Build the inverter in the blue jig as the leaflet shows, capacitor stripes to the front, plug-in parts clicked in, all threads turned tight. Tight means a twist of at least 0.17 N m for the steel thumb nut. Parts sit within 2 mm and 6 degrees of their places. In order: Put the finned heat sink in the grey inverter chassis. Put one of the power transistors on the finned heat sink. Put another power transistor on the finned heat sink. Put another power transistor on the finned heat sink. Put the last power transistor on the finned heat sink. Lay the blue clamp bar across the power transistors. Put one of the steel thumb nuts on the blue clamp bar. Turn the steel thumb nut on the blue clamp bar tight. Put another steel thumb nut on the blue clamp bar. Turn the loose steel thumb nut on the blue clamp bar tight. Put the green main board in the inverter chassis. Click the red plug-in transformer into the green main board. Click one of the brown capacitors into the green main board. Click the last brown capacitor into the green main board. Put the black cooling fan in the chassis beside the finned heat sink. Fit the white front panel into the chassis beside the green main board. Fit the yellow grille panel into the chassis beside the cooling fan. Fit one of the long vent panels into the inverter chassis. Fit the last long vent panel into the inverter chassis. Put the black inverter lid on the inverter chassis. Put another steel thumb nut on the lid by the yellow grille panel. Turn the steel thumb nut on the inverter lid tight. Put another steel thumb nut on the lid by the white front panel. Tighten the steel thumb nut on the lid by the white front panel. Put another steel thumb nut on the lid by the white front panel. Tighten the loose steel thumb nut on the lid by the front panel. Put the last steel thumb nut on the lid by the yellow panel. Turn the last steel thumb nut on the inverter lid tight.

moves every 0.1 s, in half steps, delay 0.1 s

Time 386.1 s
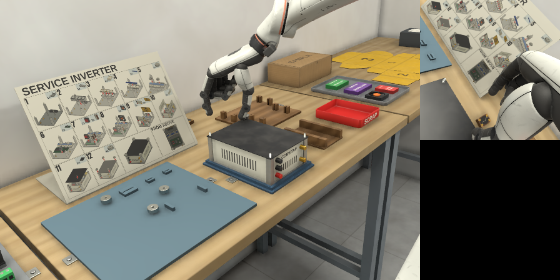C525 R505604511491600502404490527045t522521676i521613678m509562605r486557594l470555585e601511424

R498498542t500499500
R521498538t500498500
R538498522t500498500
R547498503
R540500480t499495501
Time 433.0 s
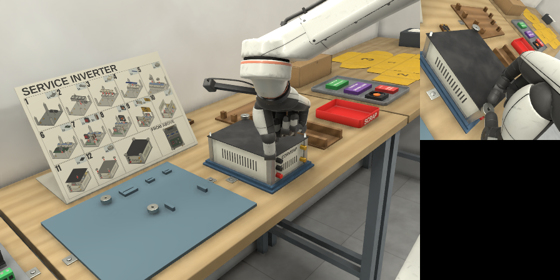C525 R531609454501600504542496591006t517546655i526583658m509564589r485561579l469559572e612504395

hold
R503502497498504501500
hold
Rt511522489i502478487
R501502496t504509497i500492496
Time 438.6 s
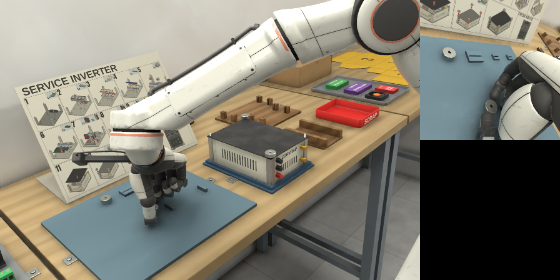C525 R463631435500600500502500600012t525543655i525592656m509562605r486557594l470555584e563526396

Rt500501500i500496501
Rt500502500i501495500
Rt499500500i501495500
Rt500501499i500498499r500500499
Rt500504498i500496498m500500496r500500496l500501497
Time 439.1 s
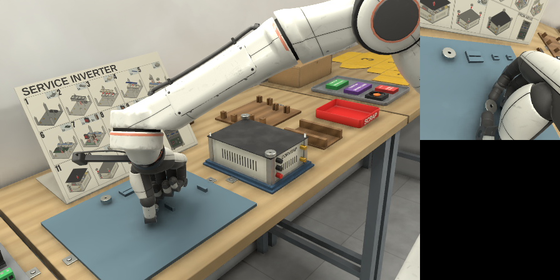C525 R463631435500600500501500600009t525544655i525587657m509562605r486557594l470555584e563526396

R504496501t501508497i501495497l501500496
R519474507500492500500m500500495r500500496l501501496
R535452515500482500500t501508497i501493497m500500495r500500496l501501496
R558444527500470500500r500500496
R577450536500460500500m500500496r500501496l500501497
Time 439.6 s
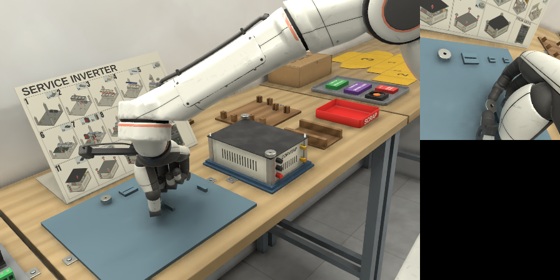C525 R466626436500600500495500600007t525546654i525586656m509562599r486557589l470556580e568521396

R592454544500454500500t500506498m500500496r500501496l500501497
R598456545500450500500
R594462544500450500500m500500496r500501496l500501497
R589468541500452500500m500501496l500501497
R582472539500458500500
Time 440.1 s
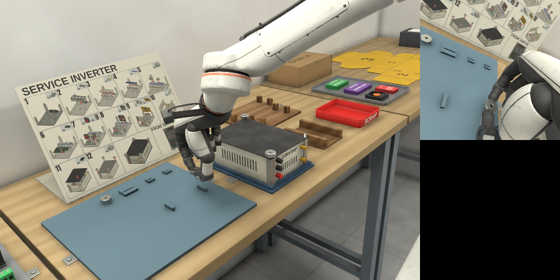C525 R490615447501600500452500588007t525546654i525586656m509562593r486558583l469558575e601506398

R570476534500464500500m500501497r499502498l500501498
R556482528500472500500
R548486524499474498500
R548486522499474498500m500501500r500502499
R548486522500476500500
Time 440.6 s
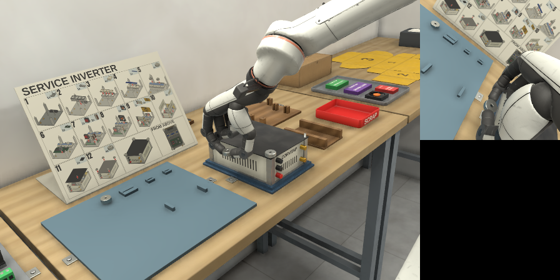C525 R507610456500600500426501567007t525546654i525586656m509563589r486560580l469560572e619503394

R546488522500476500500
R546488522499476498500
R546488522499476498500
R546490522500474500500
R548490524500474500500
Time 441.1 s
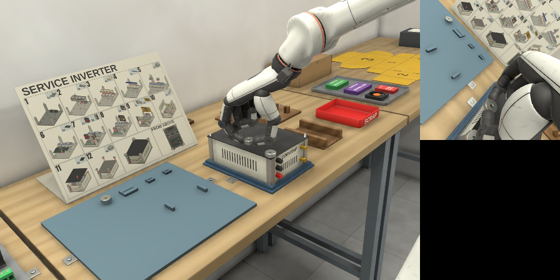C525 R520606462500600500412501548008t525546654i525586656m509564589r486561580l469560572e626503390

R555490524499470498500
R558490527499468498500
R561490530499466498500
R565492531499464498500
R577496536499458498500
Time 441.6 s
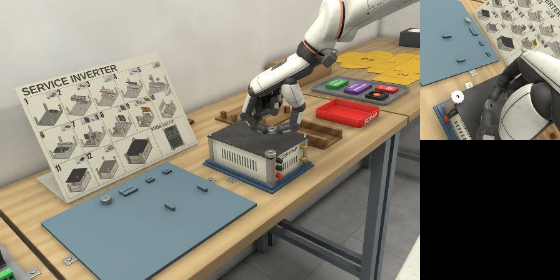C525 R534603468500600500402500521008t525546654i525586656m509564589r486561580l469560572e625503388

R582500539498456499500
R571512536497462497500
R551522527499472496500
R529526513499484496500
R511520503
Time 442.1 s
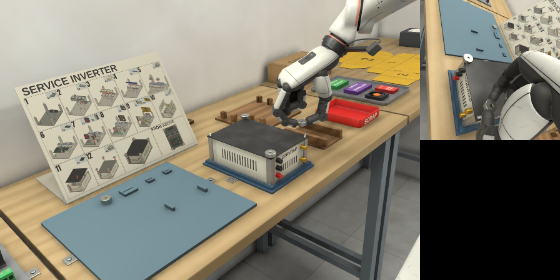C525 R553605478498600500401498487008t525546654i525586656m509564589r486561580l469560572e620503397

R502512499
hold
R501500498
R501500498499500498500
hold
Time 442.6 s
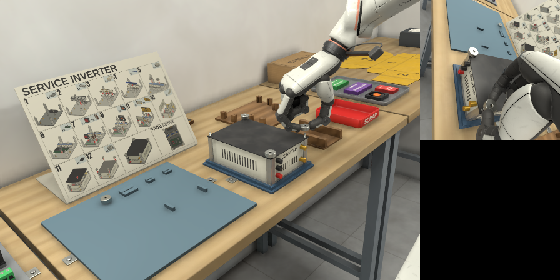C525 R554607478499600499401499484008t525546654i525586656m509564589r486561580l469560572e620503400

hold
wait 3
R499500498
hold
hold
hold
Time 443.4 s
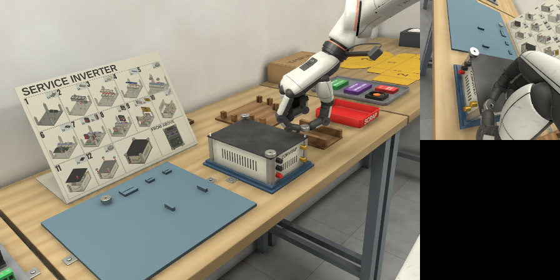C525 R554608478500600499401500484008t525546654i525586656m509564589r486561580l469560572e620503400

R502502501501498502500
R502506501
R502508499500506500500
R502506499500512500500
R502506499500520500500
R502506499500526500500
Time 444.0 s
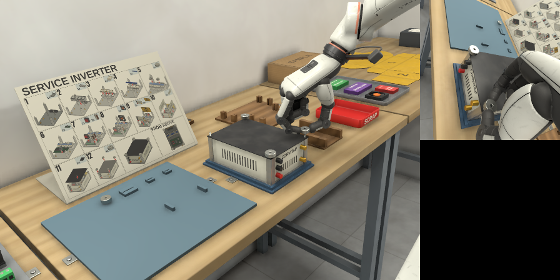C525 R554609478500600499401499488008t525546654i525586656m509564589r486561580l469560572e620503399

R502504499502530499500
R504504499502534499500
R501502498502536501500
R502500499502534501500
R502500499500520500500
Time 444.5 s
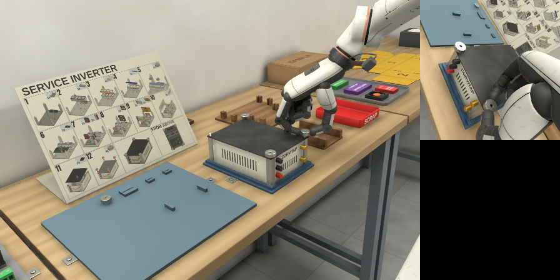C525 R554611478500600499402500518008t525546654i525586656m509564589r486561580l469560572e623503391

R500500500500506500500
hold
hold
R502500499502514499500t501503499i501497499
R502500499500526500500t500499500i500499500
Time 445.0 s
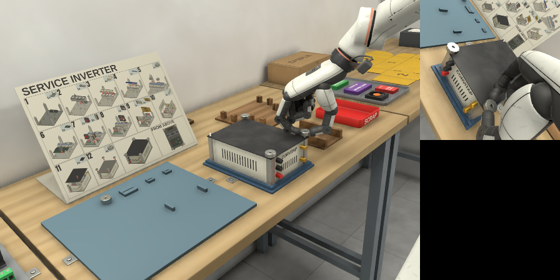C525 R554611478499600499404500527008t525545654i525586656m509564589r486561580l469560572e624503388

R502490499500524500500i500501500
R500480500500516500500t500498500i500501500
R495470497502508501500t500498499i500502499
R489464497503502503500t500497500i500503500m500500501r500500501l500500501
R478474496504500507500t499492500i498509500m500499507r500500504l500499502
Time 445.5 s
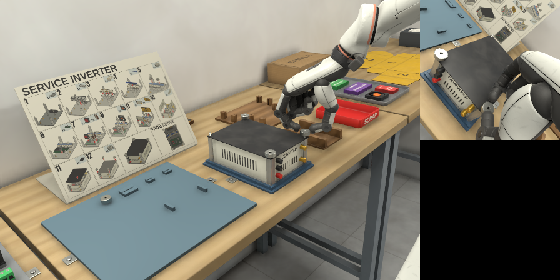C525 R554607478499600500410499544011t525543654i525587656m509564589r486561580l469560572e627504382

R468486497505500511500t498488504i498514503m500497510r500499506l501497507
R459496495505500511500t495485513i496517513m500498511r500495507l502495507
R455498496503500510500t497486519i498514520m499500508r500497508l501498507
R456500504t501490517m499501506r500500505l500500504
R457500518r500501505l500501504
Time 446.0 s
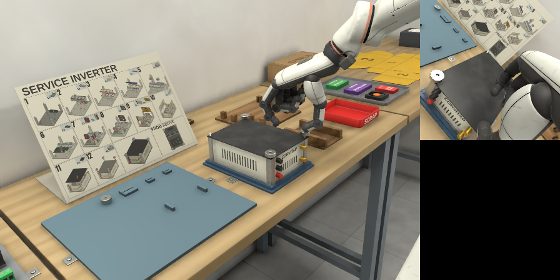C525 R544604477491600503410491544037t520526666i521608669m509562601r486557588l470555580e628504382

R471512531t502499505i500503503m500500502r500500503
R491512542t503500502
R516498541t502499501r500499501l501499501
R534496530t501498500r500499501
R543500506t498499500
